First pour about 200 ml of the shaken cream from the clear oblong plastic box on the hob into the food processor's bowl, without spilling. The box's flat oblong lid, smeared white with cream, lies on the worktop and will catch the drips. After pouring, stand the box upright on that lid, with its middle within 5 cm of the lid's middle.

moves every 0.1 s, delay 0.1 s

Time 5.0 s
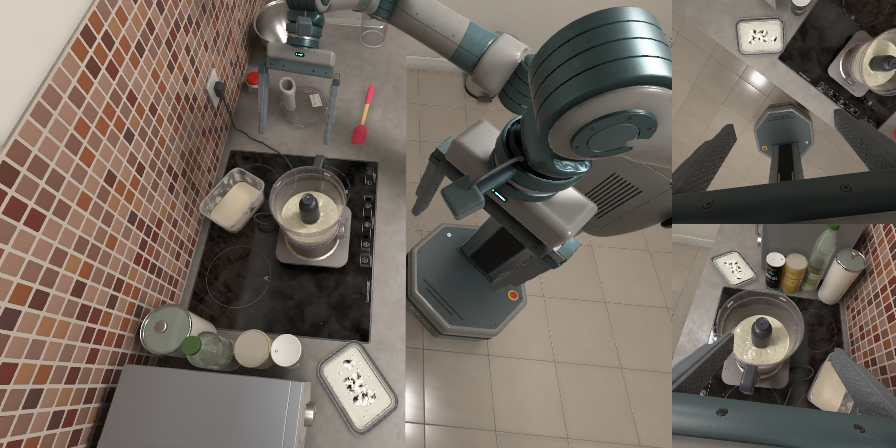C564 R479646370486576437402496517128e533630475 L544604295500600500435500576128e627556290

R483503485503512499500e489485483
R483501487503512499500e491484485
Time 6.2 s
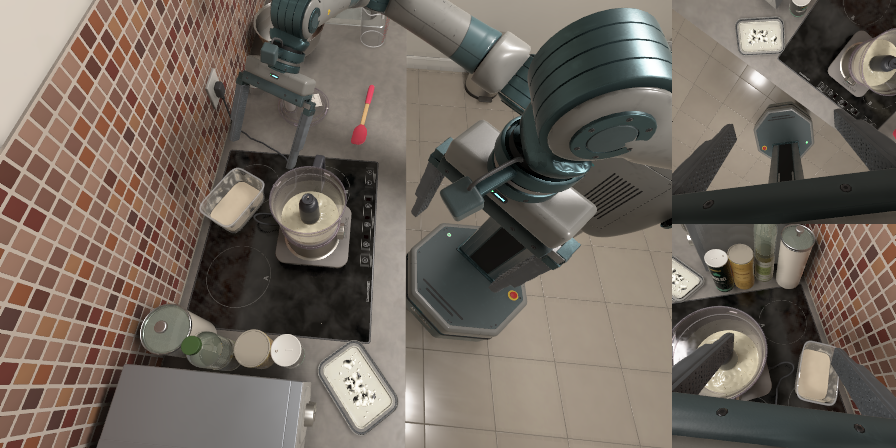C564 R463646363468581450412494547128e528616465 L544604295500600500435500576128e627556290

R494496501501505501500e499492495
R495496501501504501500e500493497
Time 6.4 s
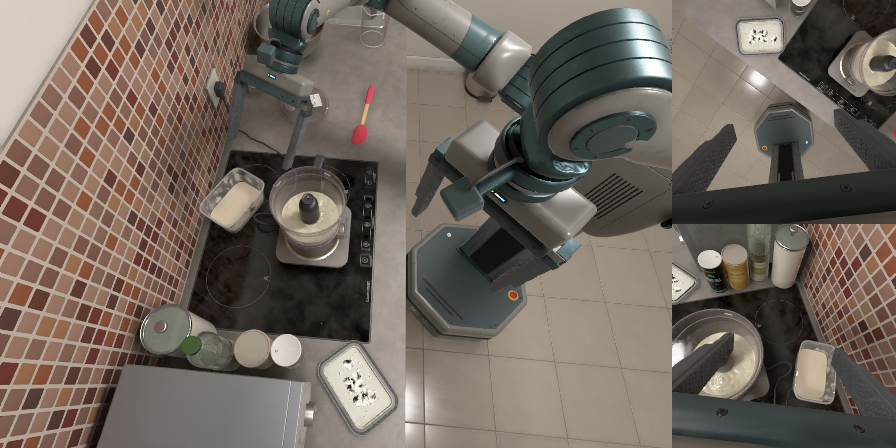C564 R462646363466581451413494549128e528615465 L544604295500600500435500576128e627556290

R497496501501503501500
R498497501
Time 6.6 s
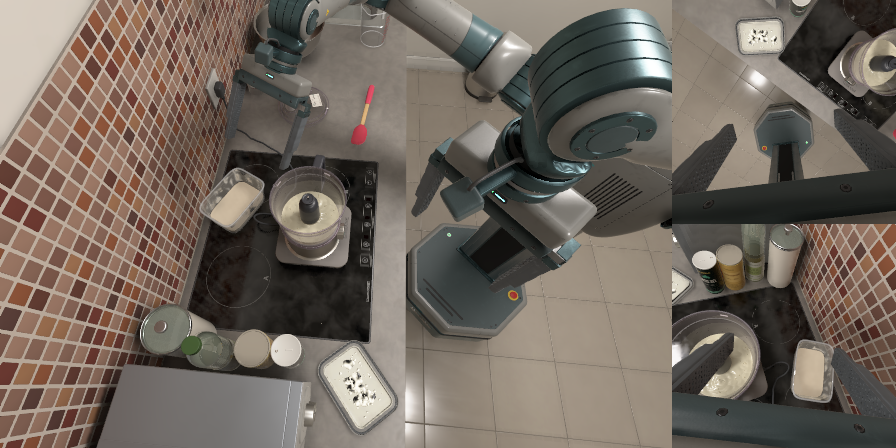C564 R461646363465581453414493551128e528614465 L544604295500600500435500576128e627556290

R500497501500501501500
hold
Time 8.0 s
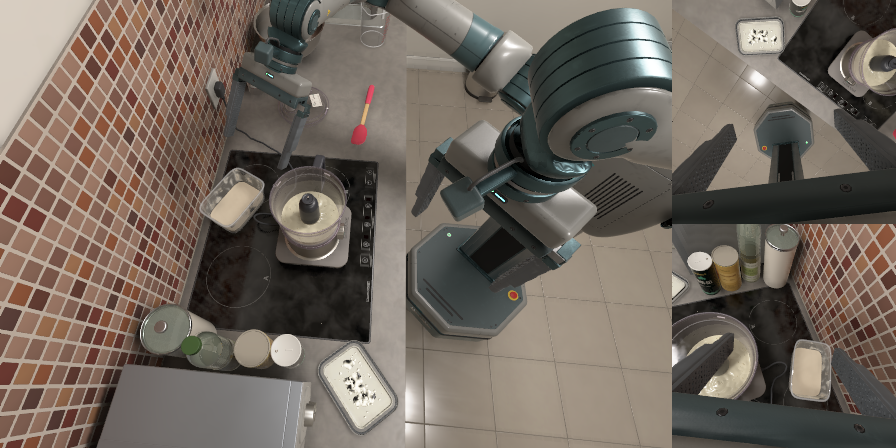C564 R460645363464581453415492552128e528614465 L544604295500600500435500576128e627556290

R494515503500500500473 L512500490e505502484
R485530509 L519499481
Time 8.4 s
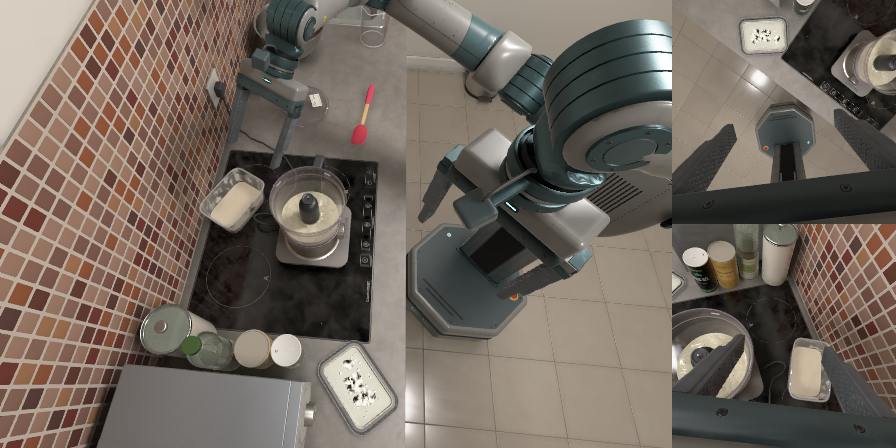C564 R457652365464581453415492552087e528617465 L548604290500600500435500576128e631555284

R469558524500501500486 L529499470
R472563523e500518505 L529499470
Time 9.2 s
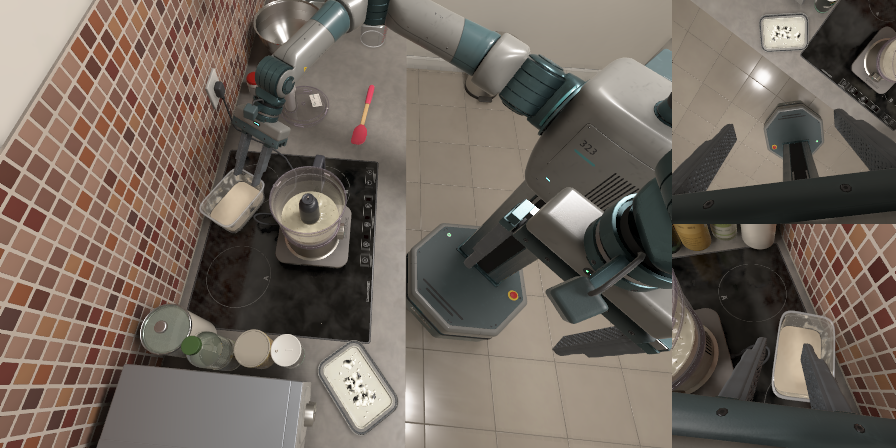C564 R445693372464581453415492552046e526627466 L560604276500600500435500576128e644552272

R498538491e491511487
R499521494
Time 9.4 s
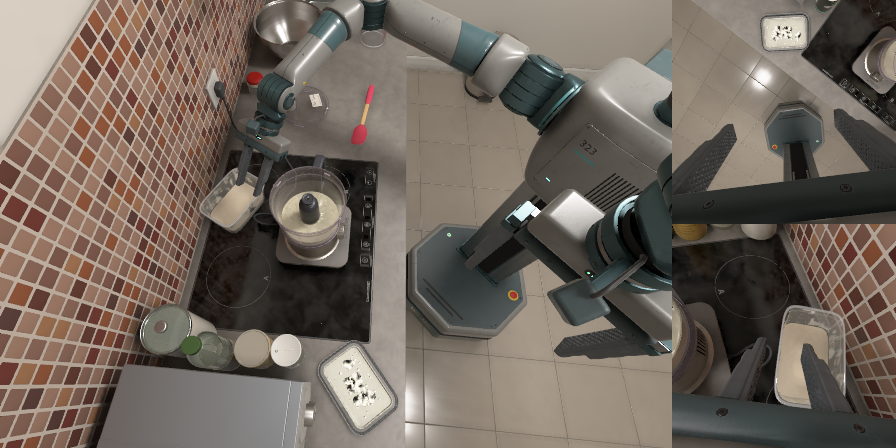C564 R444700370464581454415492552046e525629464 L560604276500600500435500576128e645552272

hold
L503499500
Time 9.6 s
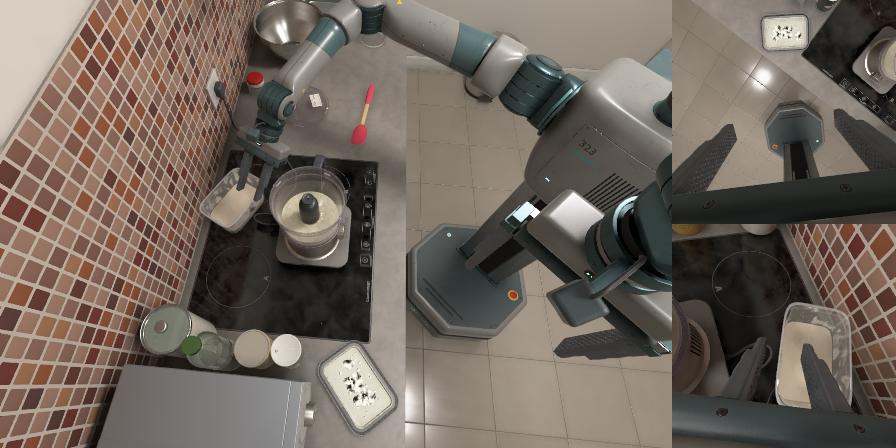C564 R444703369464581453415492552046e524630463 L560604276500600500435500576128e645552272

hold
hold
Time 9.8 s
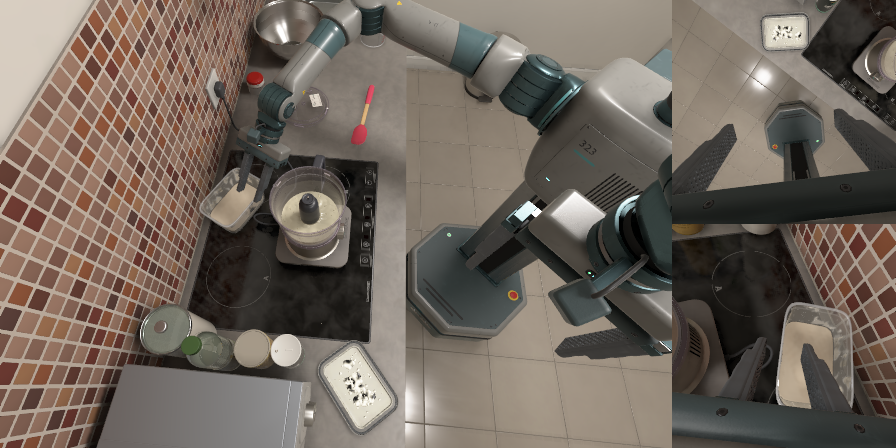C564 R444703369464581453415492552046e524630463 L560604276500600500435500576128e645552272

hold
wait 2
R502498501 L504499500
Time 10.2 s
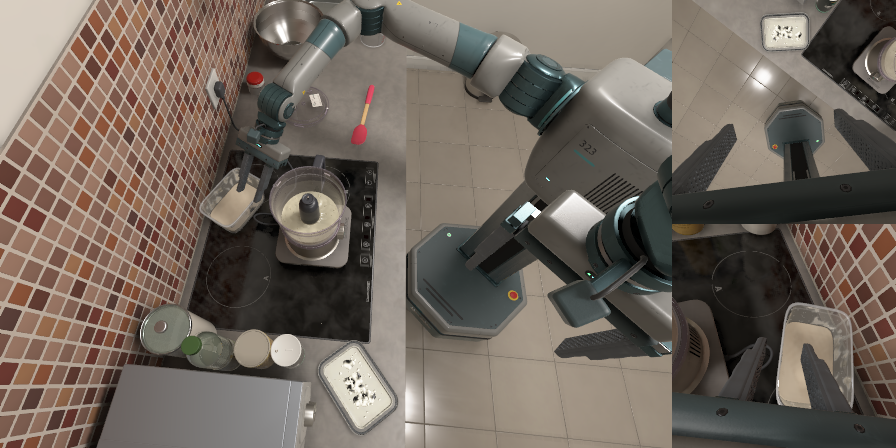C564 R444703369464581453415492552046e524630463 L560604276500600500435500576128e645552272

hold
hold
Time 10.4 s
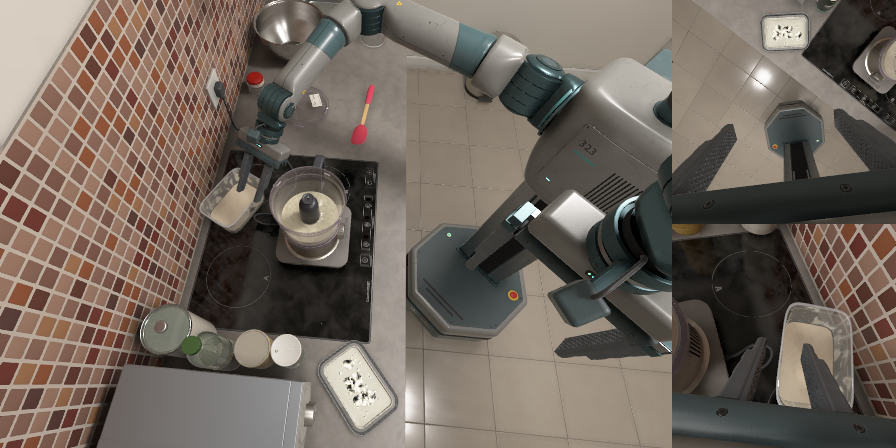C564 R444703369464581453415492552046e524630463 L560604276500600500435500576128e645552272

hold
R501498500
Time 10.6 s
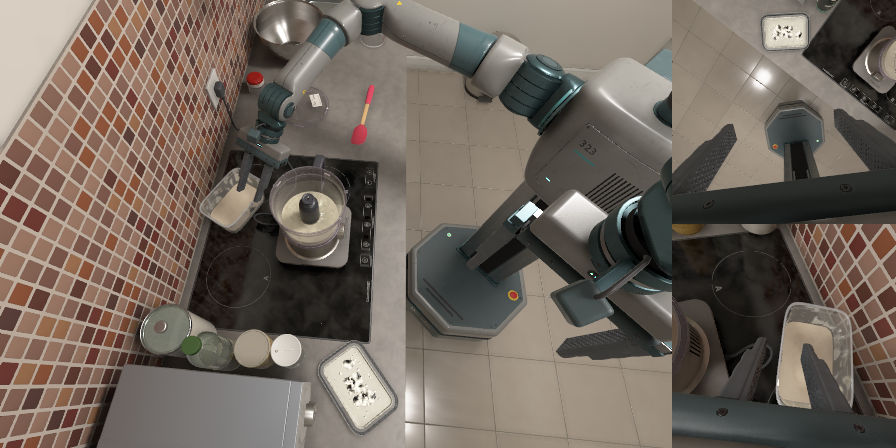C564 R444703369464581453415492552046e524630463 L561604276500600500435500576128e645552272

L502499500
hold
R501500500
R500506498
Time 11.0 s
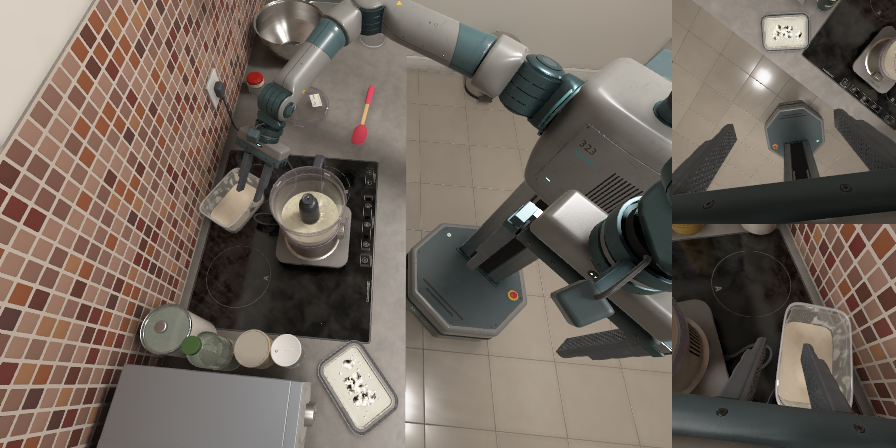C564 R444703369464581453415492552046e524630463 L561604276500600500435500576128e645552272

R498515496
R495530492
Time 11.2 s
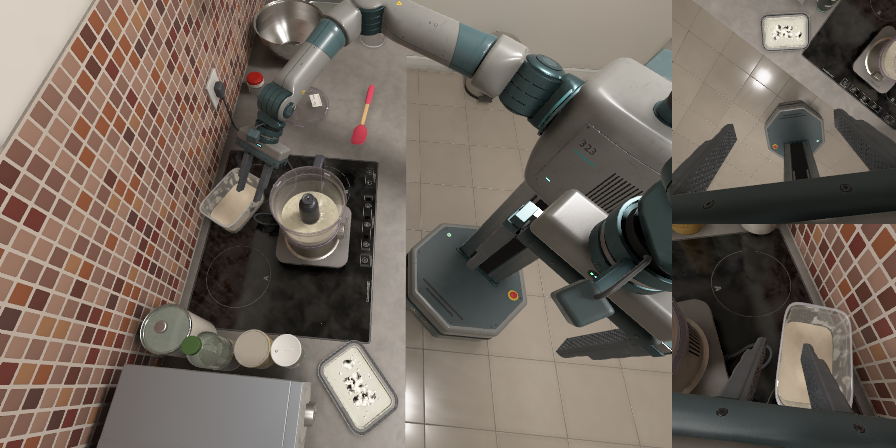C564 R444704369464581453415492552046e524630462 L561604276500600500435500576128e645552272

R492541490
R491543490
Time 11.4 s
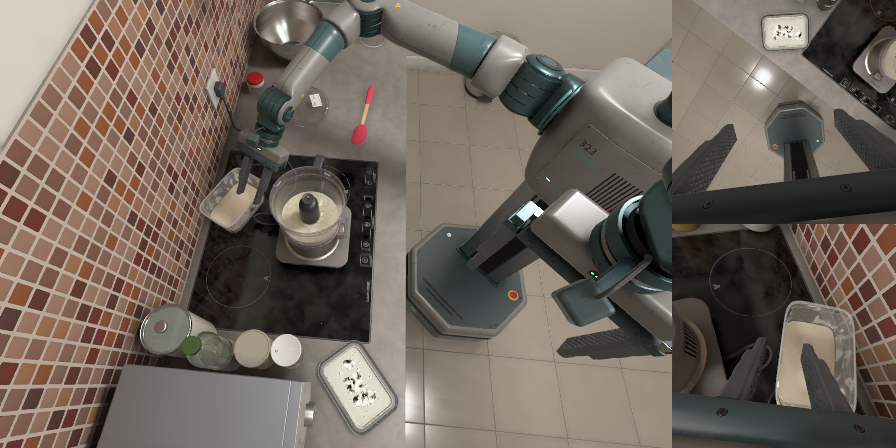C564 R443708368464581453415492552046e522631460 L561604276500600500435500576128e645552272

R492537491
R495525494
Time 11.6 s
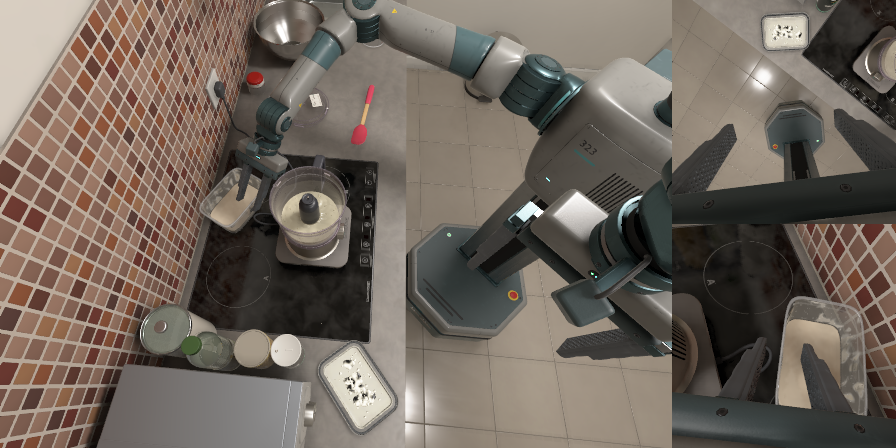C564 R441716366464581453415492552046e520633456 L560604275500600500435500576128e645552272

R499514496500500501460
R500506498500500501460
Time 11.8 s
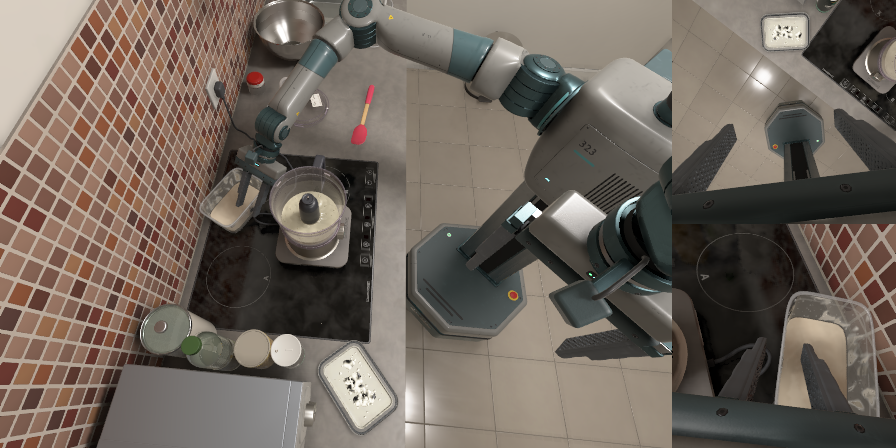C564 R440720365464581453415492552046e519634455 L560604275500600500435500576128e645552272

R501502499500500500463
hold
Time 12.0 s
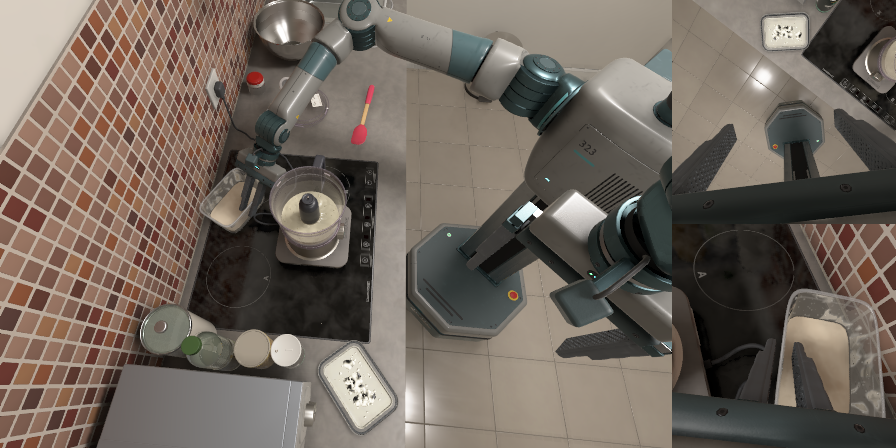C564 R440721365464581453415492552002e519634454 L561604276500600500435500576128e645551272

hold
hold
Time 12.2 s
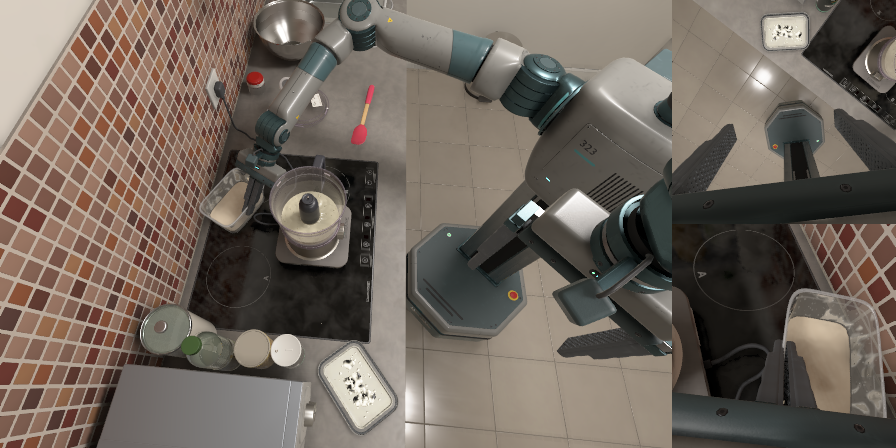C564 R440721365464581453415492552003e519635454 L561604276500600500435500576128e645552272

hold
hold
L502499500
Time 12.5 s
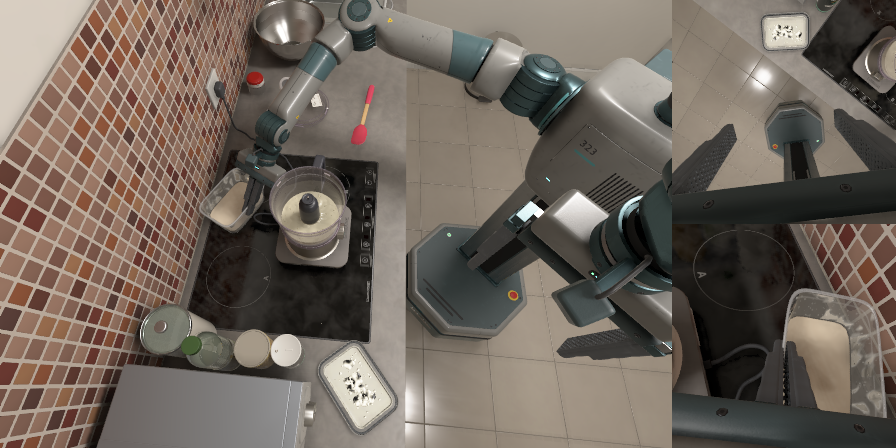C564 R439721365464581453415492552003e519635454 L561604276500600500435500576128e645552272

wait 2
R502496500
R503491501
R505479505
R509466511e508489515
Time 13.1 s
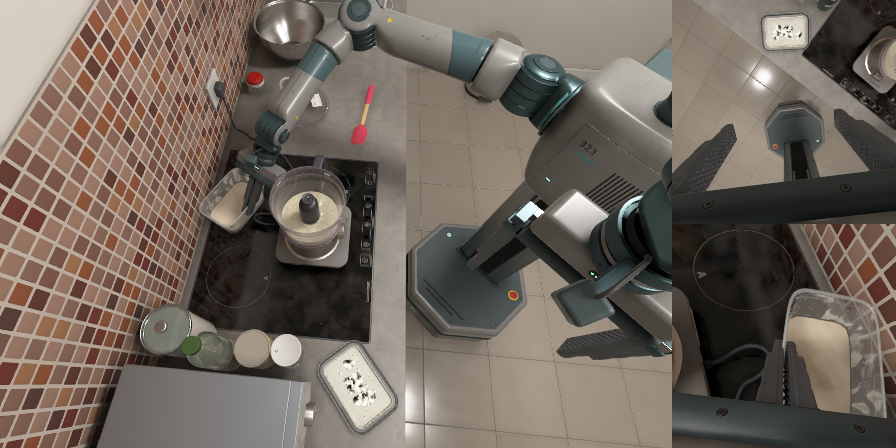C564 R440721365464581453415493552003e519634455 L560604275500600500435500576128e645552272

R515454523
R522448535500497501500
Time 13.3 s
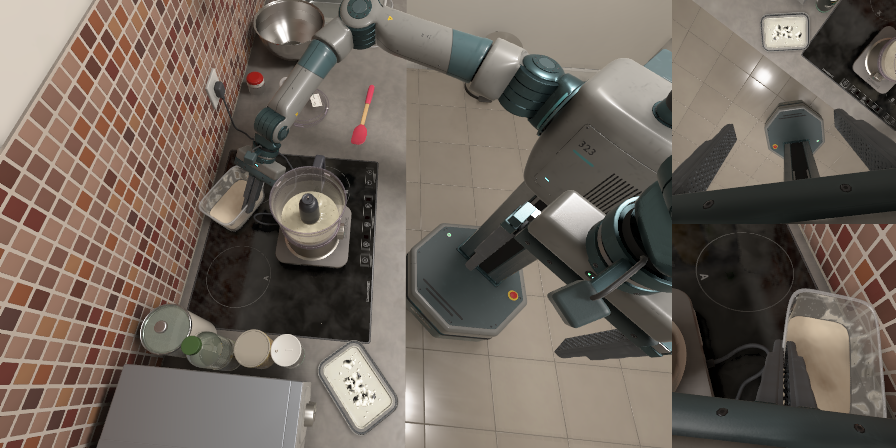C564 R440716367464581453415493553003e521632459 L560604275500600500435500576128e645552272

R525444537500492501500
R526442533500485501500
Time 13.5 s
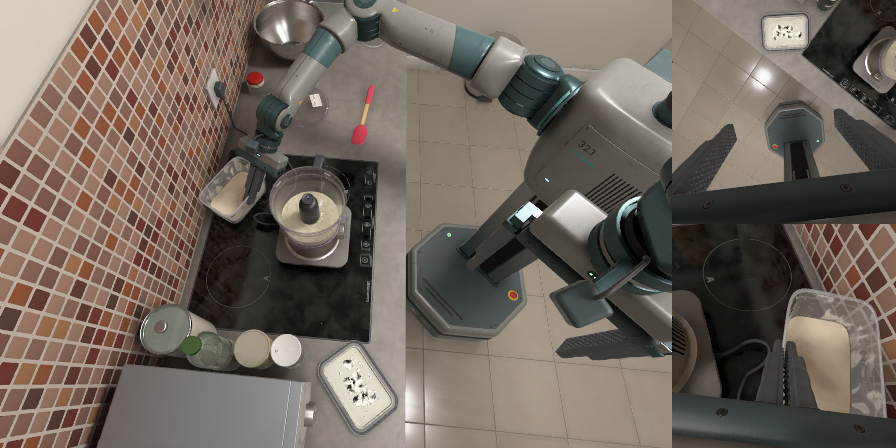C564 R444708372465581453415493552003e526632466 L561604275500600500435500576128e645552272

R523441520500479501500
R519440506500475501500
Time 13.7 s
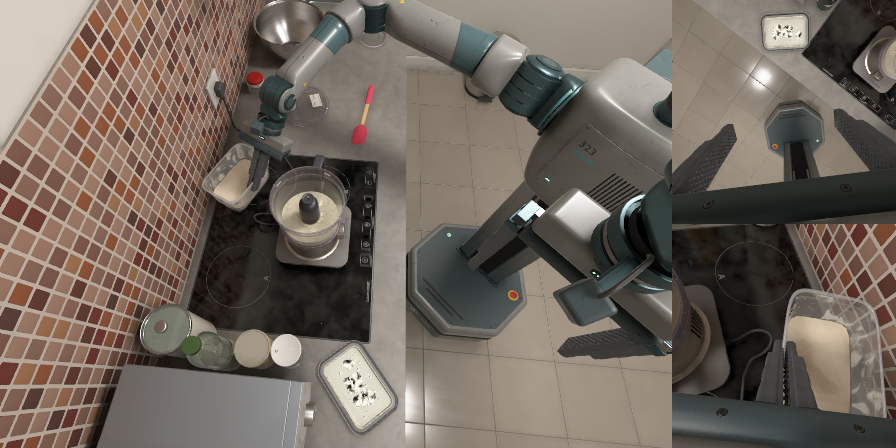C564 R448700377468581450411493545003e530632471 L561603276500600500435500576128e645552272

R516439495501474501500
R514440489503474502500
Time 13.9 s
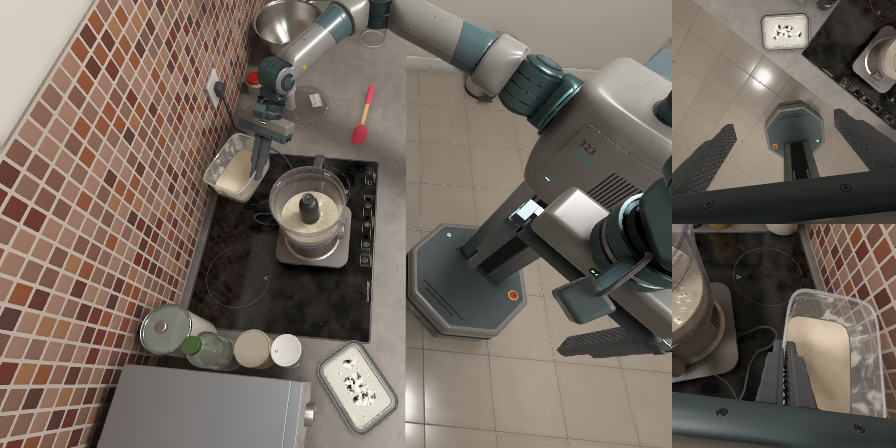C564 R450691378475581447406493533003e530631472 L561604276500600500435500576128e645552272

R512442486505475504500e488478479
R511445485507476507500e486474475 L503499500
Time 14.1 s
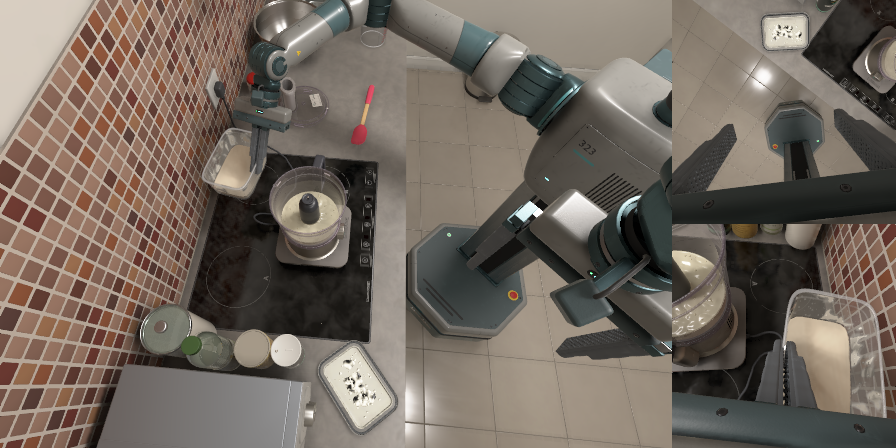C564 R452682377482582445402492520003e528629469 L560604275500600500435500576128e645552272

R510448484509477509500
R510450484510477510500
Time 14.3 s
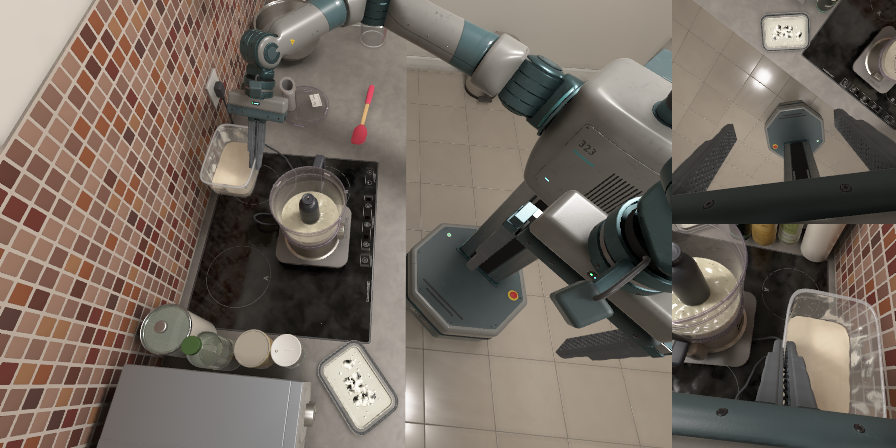C564 R453674374487583446401489507003e527625466 L560604275500600500435500576128e645552272

R512451482509477510500
R515453482509478510500
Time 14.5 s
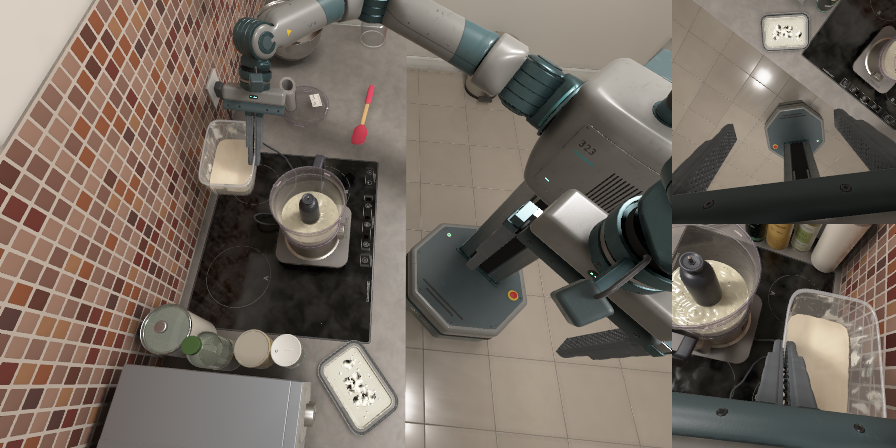C564 R455667372489586449401484494003e525621462 L561604276500600500435500576128e645552272

R523455481508479511500
R530460481508482511500
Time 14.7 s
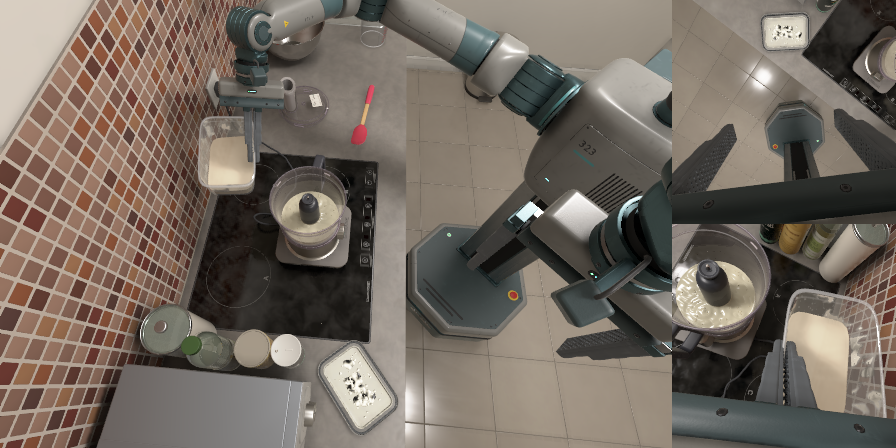C564 R456660369491587452404480482003e524617459 L560604275500600500435500576128e645552272

R533470484505487509500
R530481487503492506500
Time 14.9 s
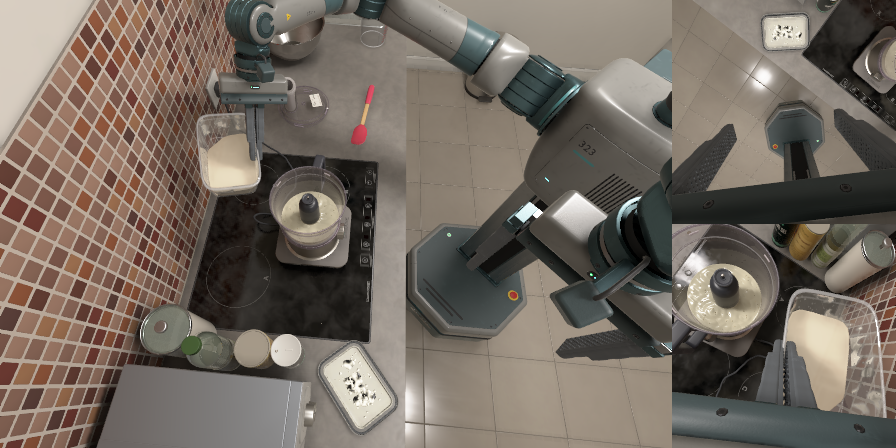C564 R461655366490589455407476472003e524615457 L560604275500600500435500576128e645552272

R521490493
hold
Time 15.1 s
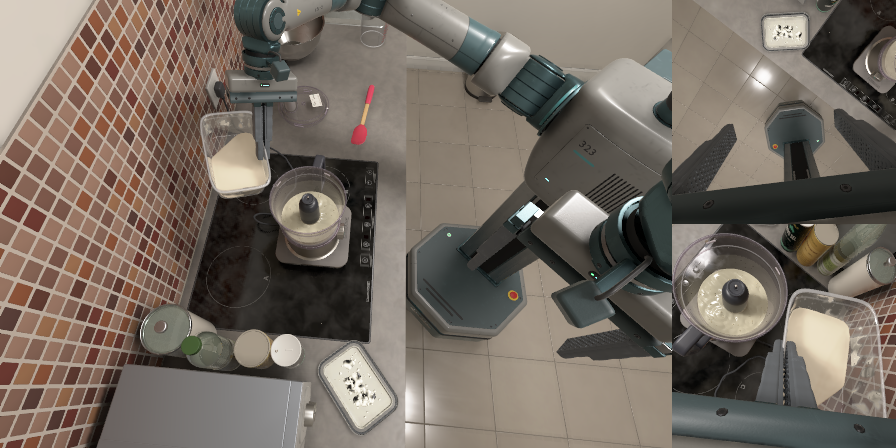C564 R465652364489590457409473467003e524614458 L561604275500600500435500576128e645552272

hold
hold
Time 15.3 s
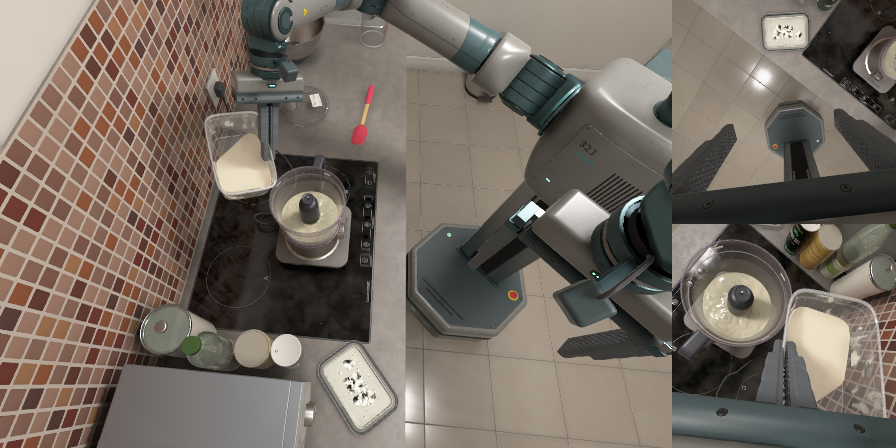C564 R467652364490590457410473467003e524614458 L561604276500600500435500576128e645552272

R502497499499500501500
hold
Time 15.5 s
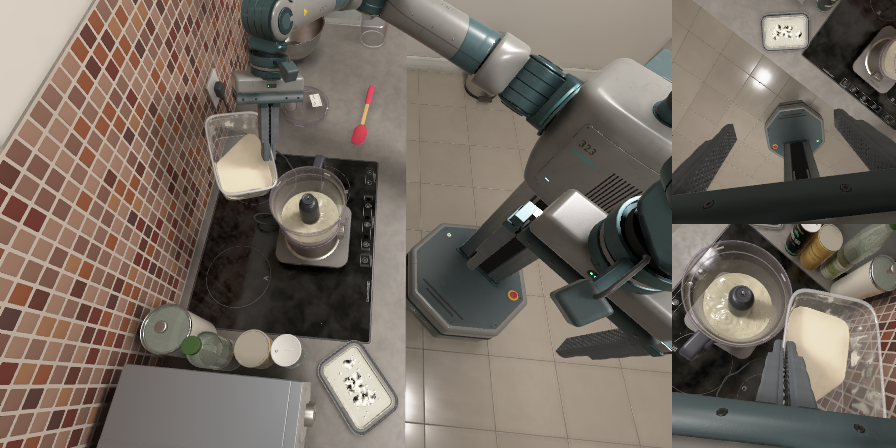C564 R467652364490590457410474467003e524614458 L560604276500600500435500576128e645552272

hold
R504497499501500504500
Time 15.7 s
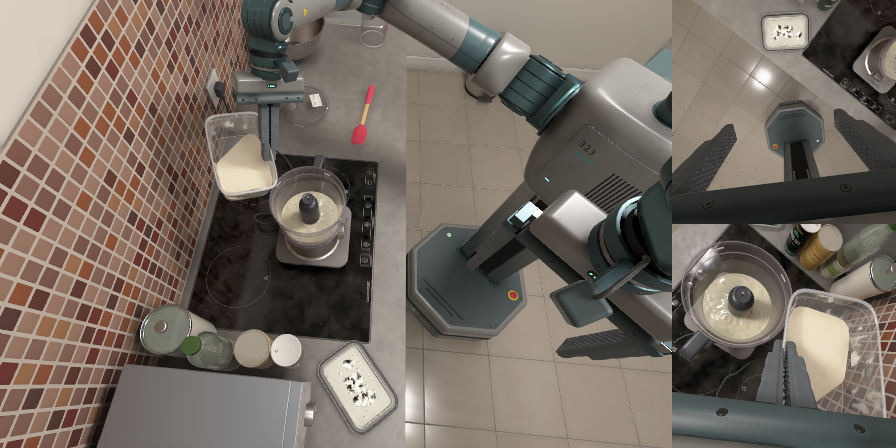C564 R467652363490589457410473467003e524614458 L561604275500600500435500576128e645552272

R507497497502500506500
R514496493505500511500
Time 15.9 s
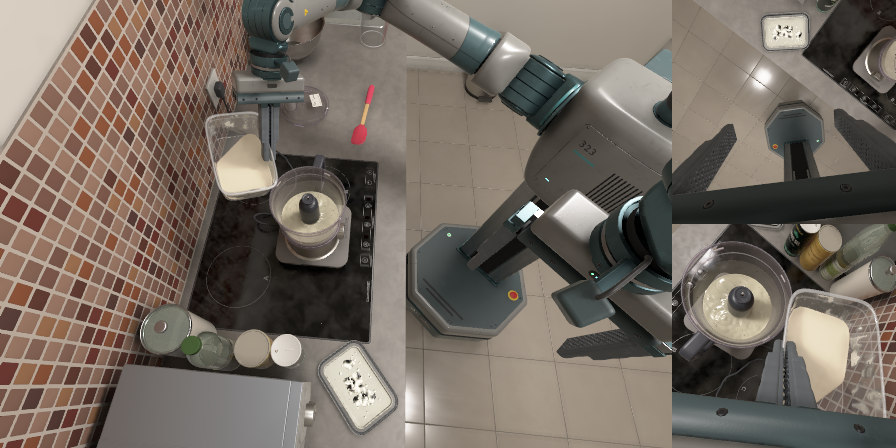C564 R467652363488590457410472467003e524614458 L561604276500600500435500576128e645552272

R521495489507500514500e502489498
R524494487508500516500
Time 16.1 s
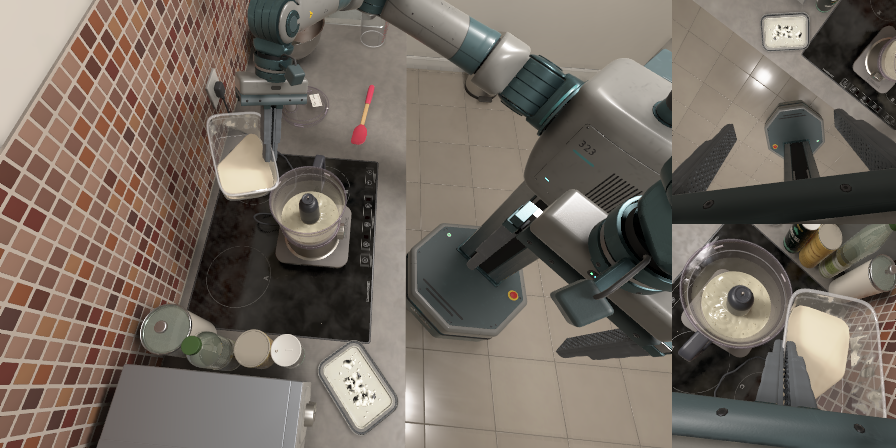C564 R468652362484590460411469466003e524613459 L560604276500600500435500576128e645552272

R524495487509500516500
R517495491508499514500
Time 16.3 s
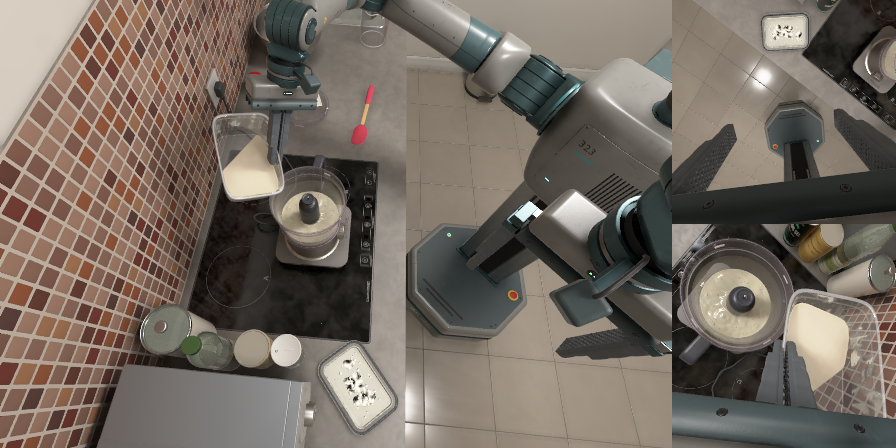C564 R472651360476590464414463464003e525611458 L561604276500600500435500576128e645552272

R511497495507499513500
R505497498506499511500
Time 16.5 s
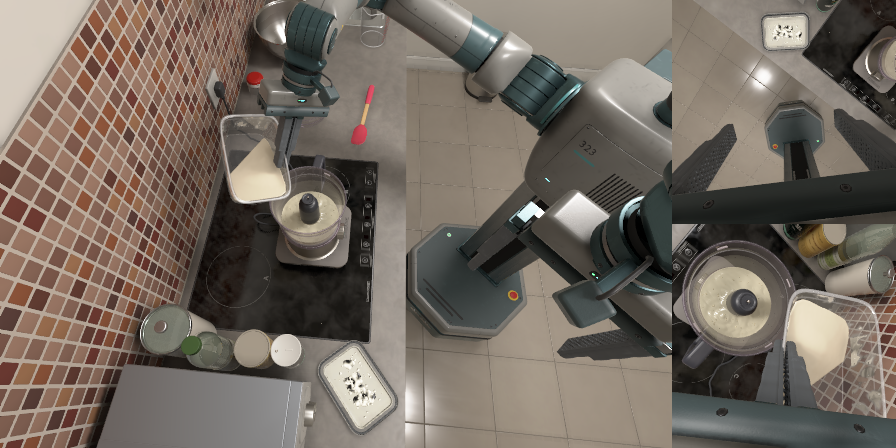C564 R474651359469590469417458462003e525609457 L561604275500600500435500576128e645552272

R503497499505500510500
R503496499505500509500
